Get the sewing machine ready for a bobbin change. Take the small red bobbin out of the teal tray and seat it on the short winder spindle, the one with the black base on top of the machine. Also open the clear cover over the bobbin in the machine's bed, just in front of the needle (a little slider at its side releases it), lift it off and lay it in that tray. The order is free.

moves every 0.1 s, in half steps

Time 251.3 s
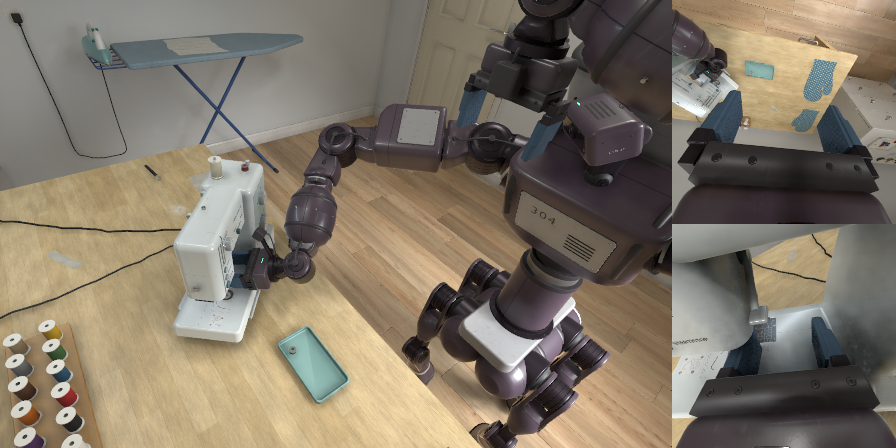C541 R445681402403523507507498600063e510623470 L557557364499600500561500420094e618536307

hold
hold
hold
hold
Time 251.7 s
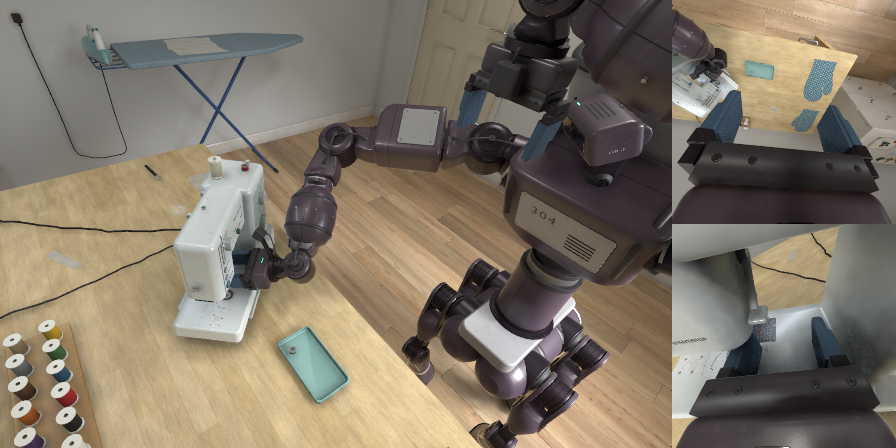C541 R445681402403523507507498600063e510623470 L558557364499600500561500420094e618536307

R500502500
R500502500
hold
hold
hold
hold
R500502500
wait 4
R500502500
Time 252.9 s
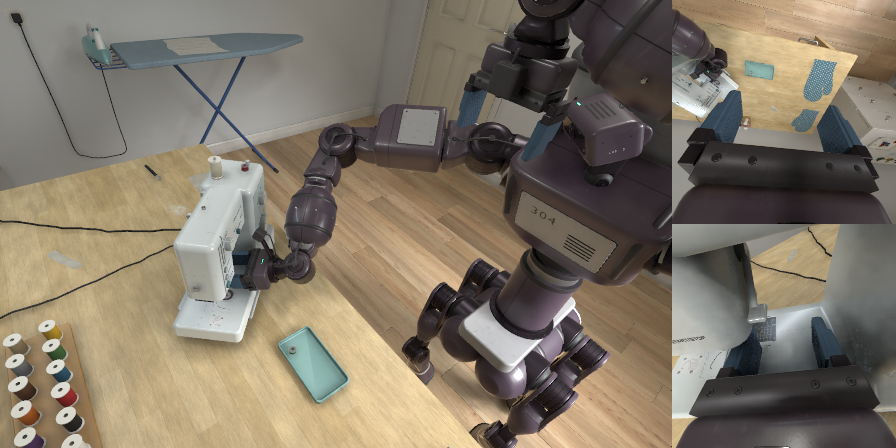C541 R445681402403523507507499600063e510623470 L557557364499600500561500420094e618536307

hold
hold
hold
R500502500503500499494
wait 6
R499502502
hold
hold
R497502501
hold
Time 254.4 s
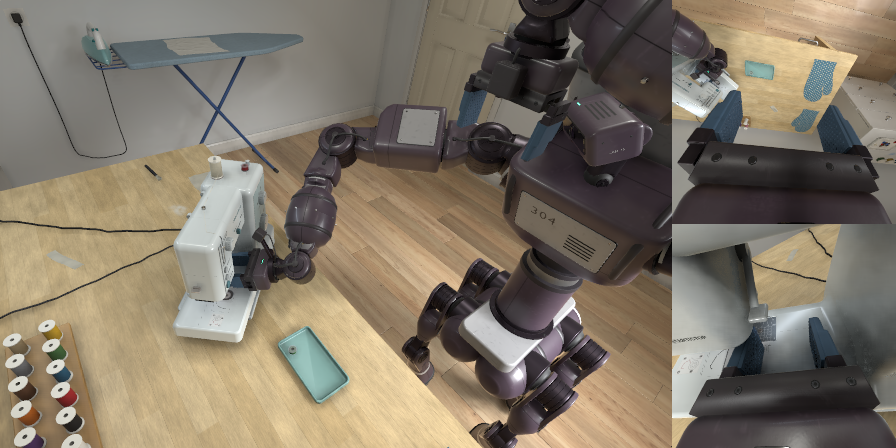C541 R445681402403523507507498600057e510623470 L558557364499600500561500420094e618536307

hold
R497502503
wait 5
R499504504
hold
hold
hold
R500504504
hold
hold
hold
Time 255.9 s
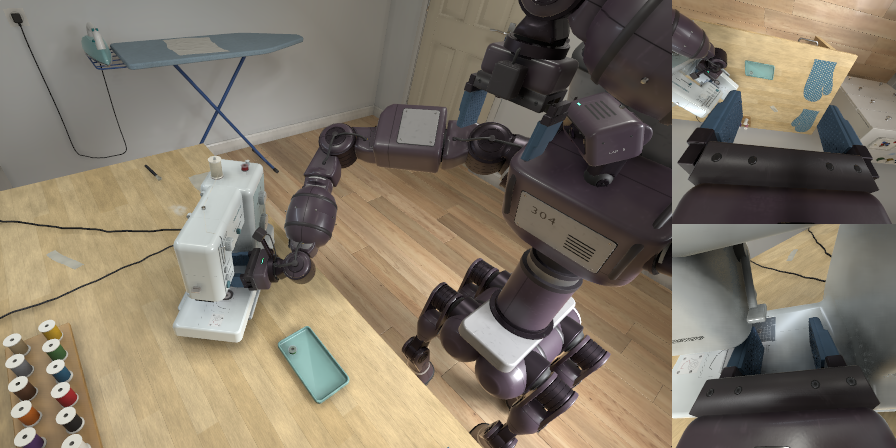C541 R445681402403523507507498600057e510623470 L558557364499600500561500420094e618536307

R502502501
R504502500
R509504499
R513504499
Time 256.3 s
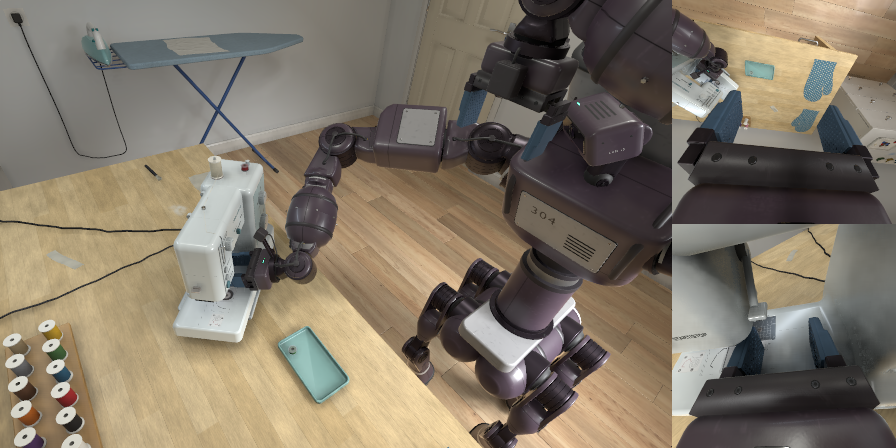C541 R446681402403523507507498600057e510623470 L558557364499600500561500420094e618536307

R514502501
R513498505
R522492504
R531486497
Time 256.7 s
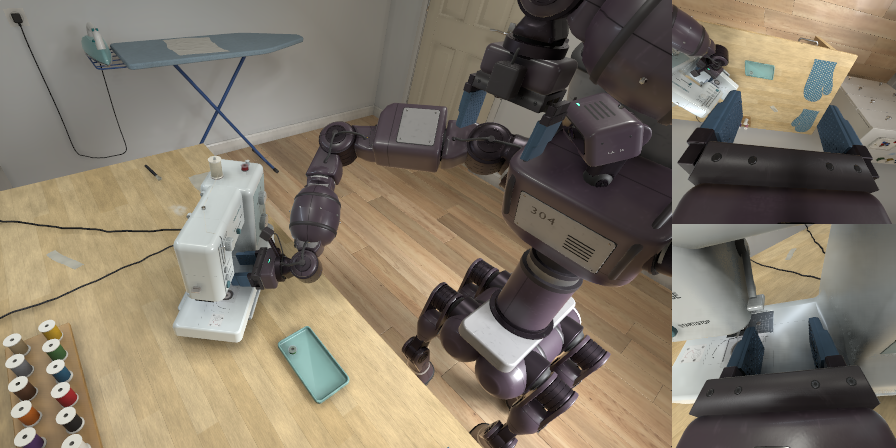C541 R451680403403523507507498600057e510622472 L557557364499600500561500420094e618536307

R532488474
R523494449499502497504
R509500435500502496500
R501502438
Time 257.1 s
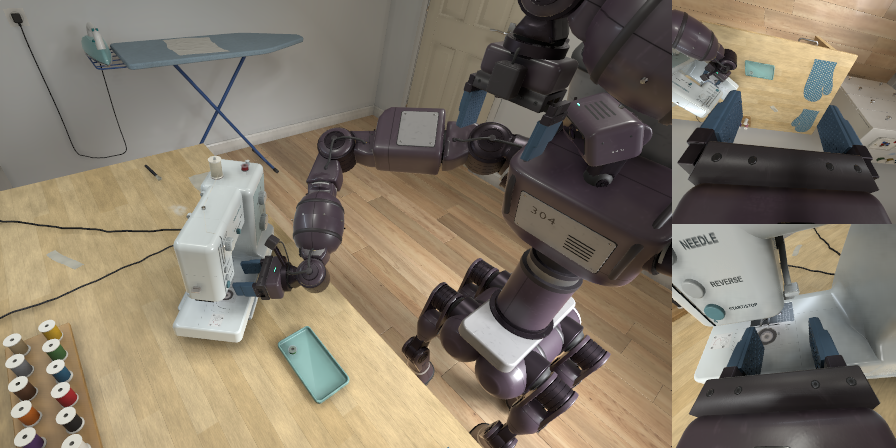C541 R454679393403525508508497600059e509624466 L557557364499600500561500420094e618536307

R498502452499500497500
R499502465
R498502482
R500502494
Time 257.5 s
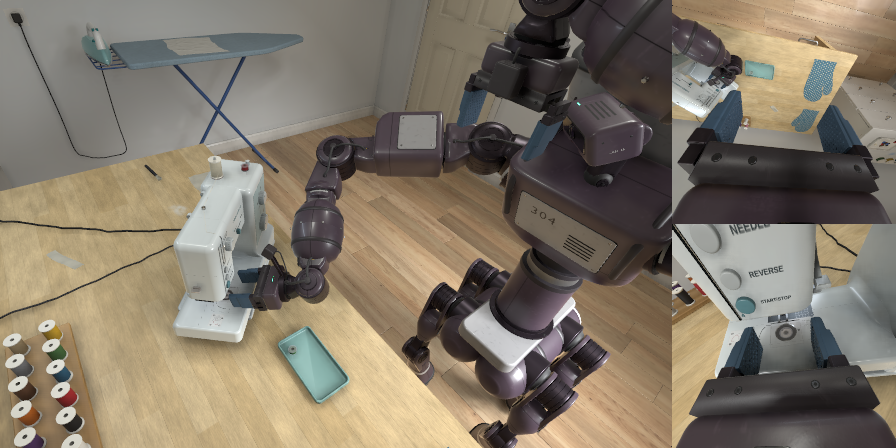C541 R454679387404526508508498600061e509627460 L557557364499600500561500420094e618536307

hold
hold
R485504500
R472508500500498500500
R474512500
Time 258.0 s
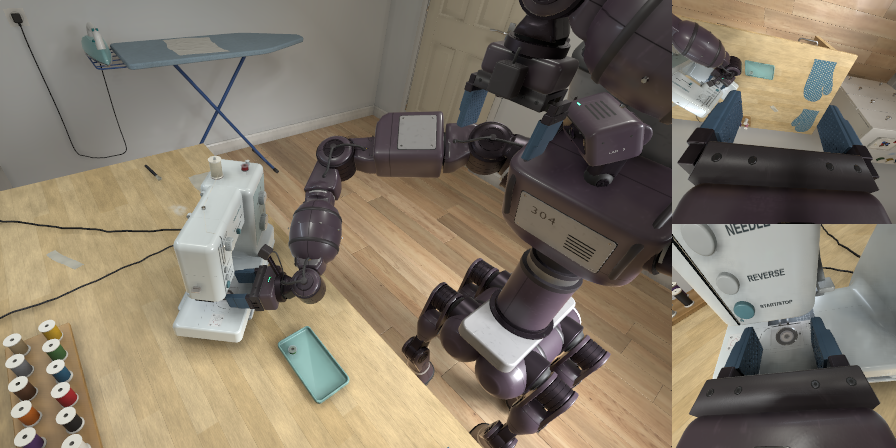C541 R451680386404526508507498600061e509627459 L557557364499600500561500420094e618536307

R487512501
R496508500
hold
hold
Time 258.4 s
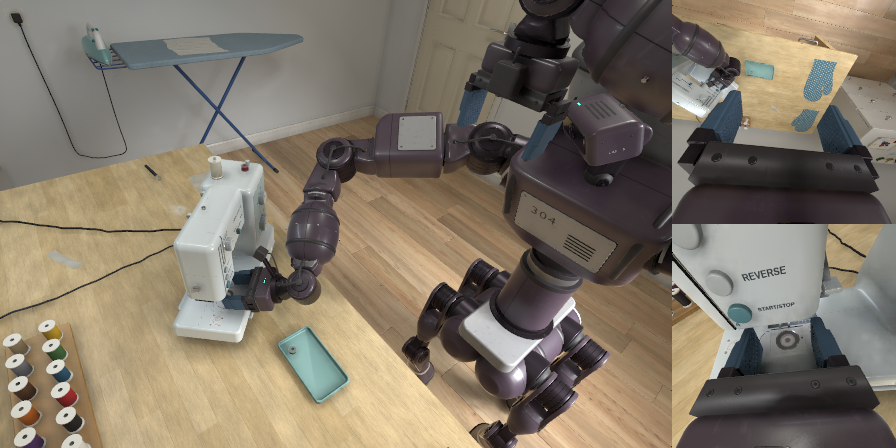C541 R449681386404525507507498600061e509628459 L558557364499600500561500420094e618536307

R500504500501500498496
hold
hold
R499504502502500501496
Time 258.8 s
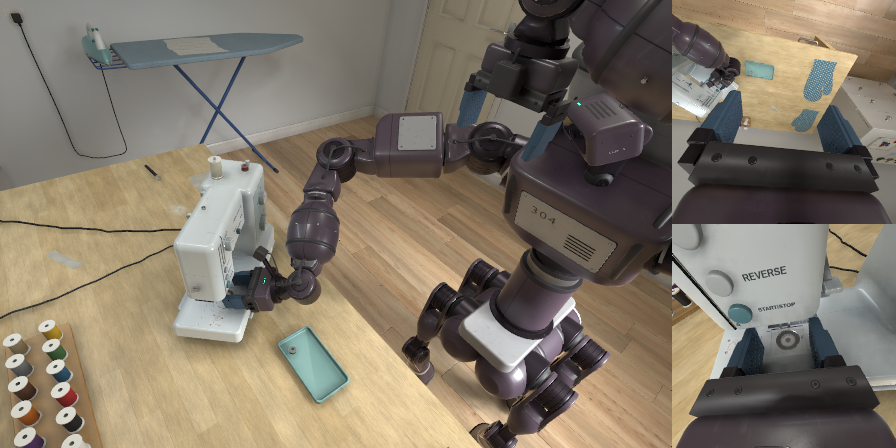C541 R449681386404526507507499600053e509628459 L558557364499600500561500420094e618536307

hold
R501504503503500499496
hold
R500504500501500498496
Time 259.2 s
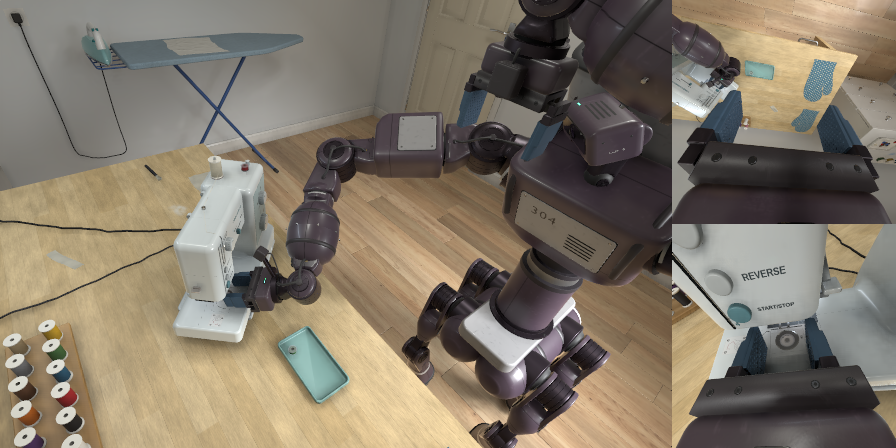C541 R449681387403525507507498600045e509628459 L558557364499600500561500420094e618536307

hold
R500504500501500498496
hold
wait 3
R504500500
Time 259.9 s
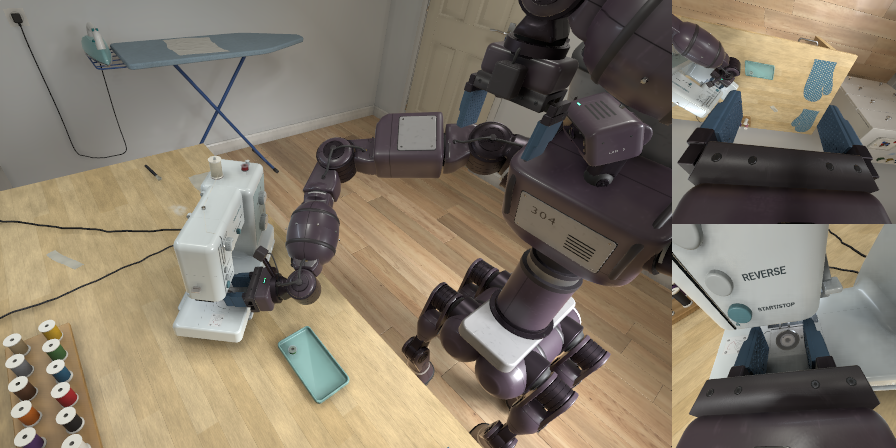C541 R449681386404526507507498600045e509628459 L558557364499600500561500420094e618536307

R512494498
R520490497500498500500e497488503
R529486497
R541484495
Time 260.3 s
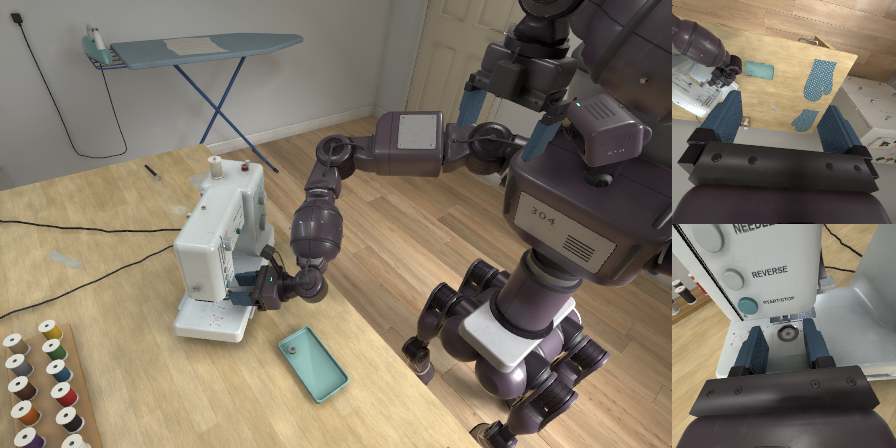C541 R454679386404526506506498600045e508626460 L558557364499600500561500420094e618536307

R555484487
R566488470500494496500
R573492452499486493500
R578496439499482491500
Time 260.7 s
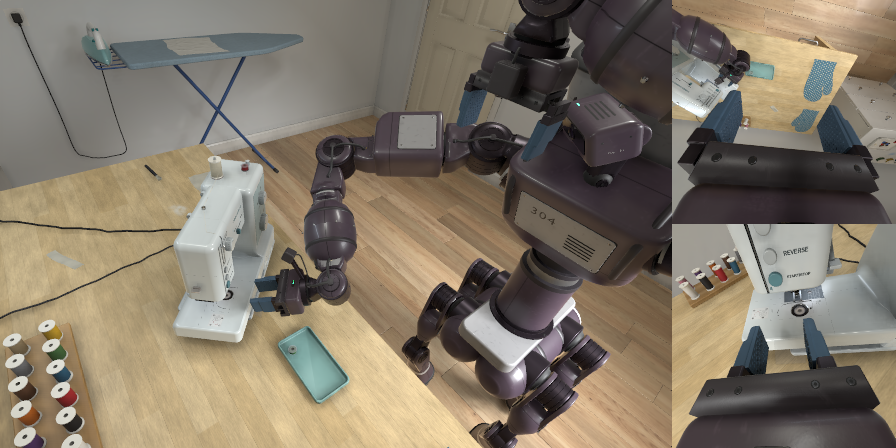C541 R468676379404529500499499600042e508626459 L557557364499600500561500420094e618536307

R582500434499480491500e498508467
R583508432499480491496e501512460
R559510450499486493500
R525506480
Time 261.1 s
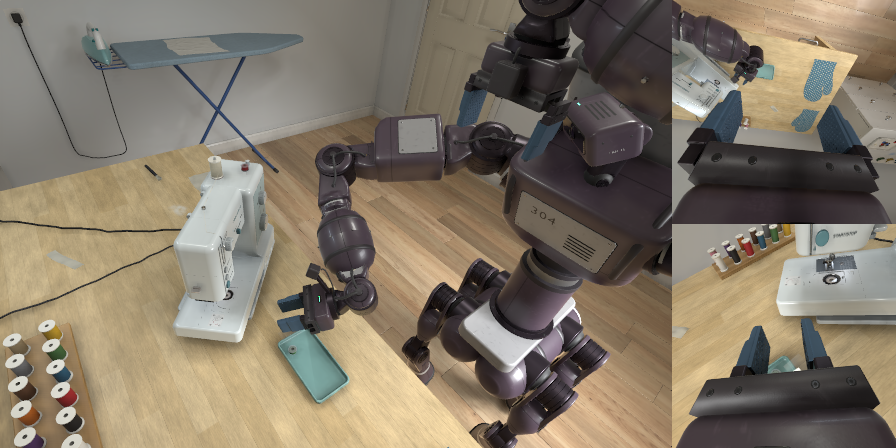C541 R483677367407534489488500599041e508628452 L558557364499600500561500420094e618536307

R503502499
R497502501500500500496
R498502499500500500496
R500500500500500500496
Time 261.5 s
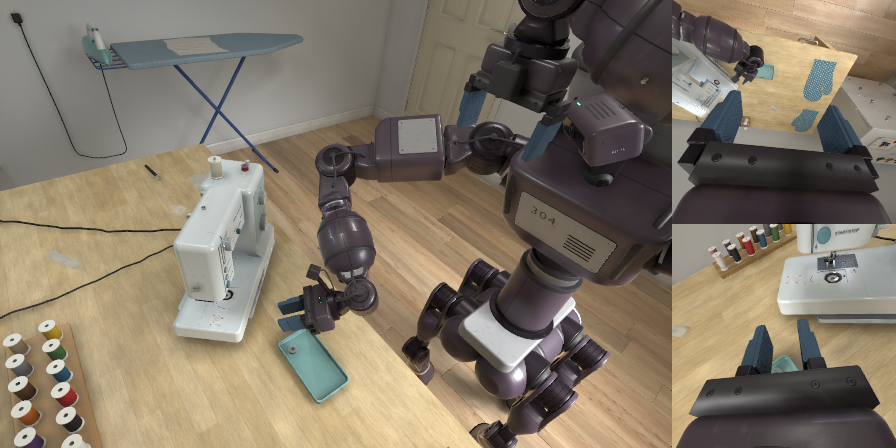C541 R482677367407534488488500599031e508629452 L557557364499600500561500420094e618536307

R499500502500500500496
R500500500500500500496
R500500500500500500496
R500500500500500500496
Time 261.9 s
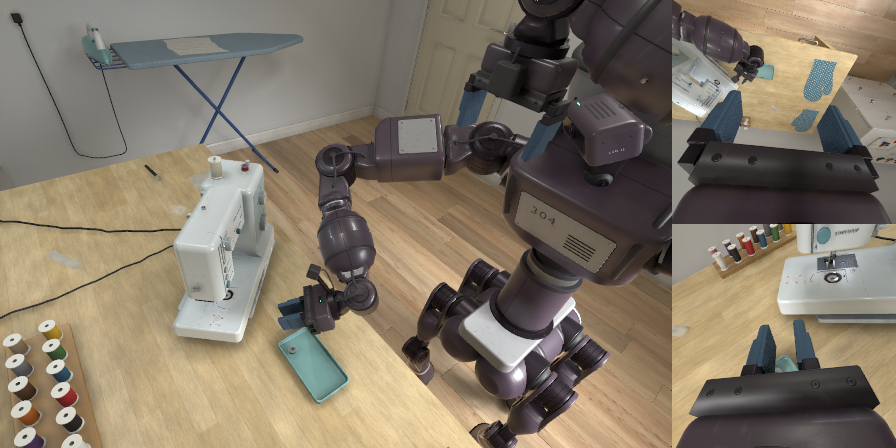C541 R483677367407534488488500599023e508629452 L557557364499600500561500420094e618536307

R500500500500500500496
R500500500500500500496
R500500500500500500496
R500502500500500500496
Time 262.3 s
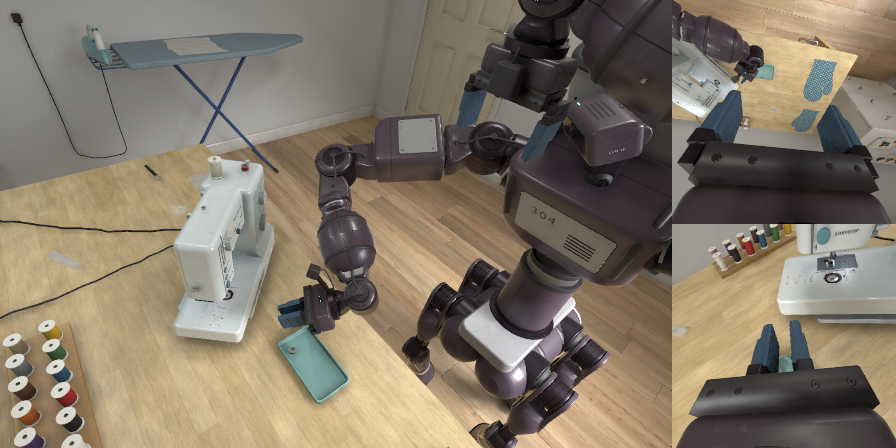C541 R483677367407534488488500599015e508628452 L557557364499600500561500420094e618536307

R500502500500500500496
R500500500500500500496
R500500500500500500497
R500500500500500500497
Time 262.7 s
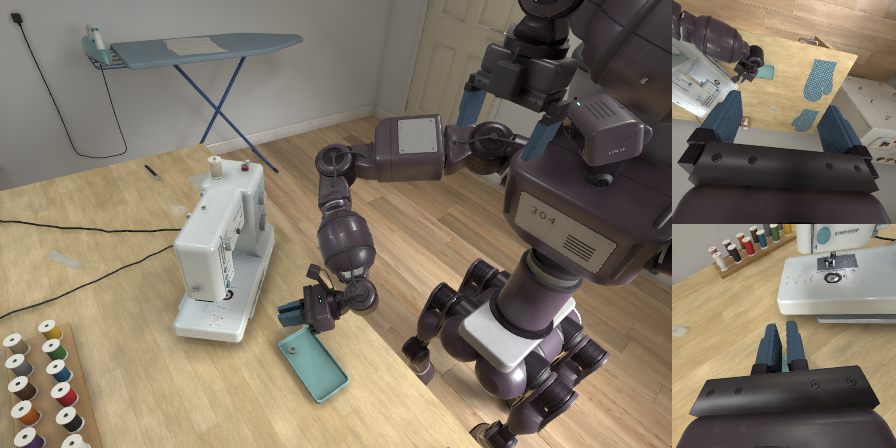C541 R483677367407534488488500599006e508629452 L557557364499600500561500420094e618536307

hold
R500500500500500500540
R499502502499504497540
R499504502498510495540
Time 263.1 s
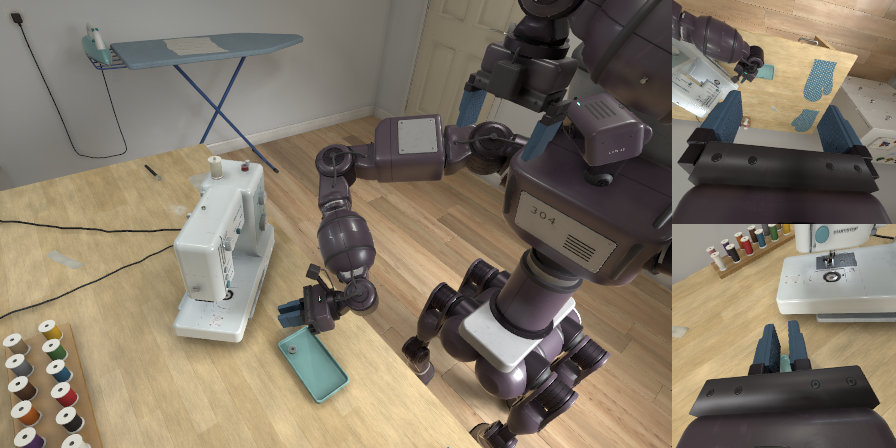C541 R482678367407535490490501599021e508629452 L557557364499600500561500420094e618536307

R500508504497520492540
R500510506496526490531
R500512506494530489500
R499512508494534487500
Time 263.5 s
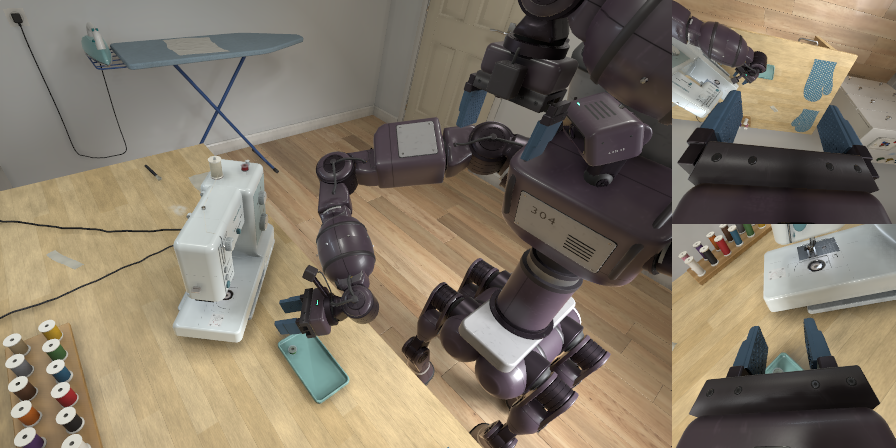C541 R482680368409542506509504600054e509632448 L557557364499600500561500420094e618536307

R503514510493536486500
R503514510493536486500
R503514510493534486500
R501512507495534485500
